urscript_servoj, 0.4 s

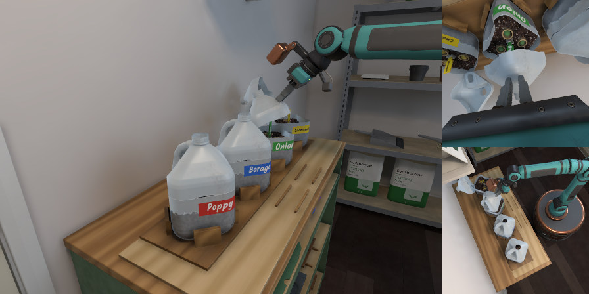R joints -1 -10 100 15 51 -23, 695 55 265, 62 21 -75, -32 95 0, 14. Camera 124 787 436, 73 -59 -36, -64 -77 -2
servoj([-0.0165, -0.1680, 1.7466, 0.2630, 0.8841, -0.4057])
rq_move(223)

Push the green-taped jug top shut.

servoj([0.0051, -0.2245, 1.8893, 0.3014, 0.8082, -0.4661])
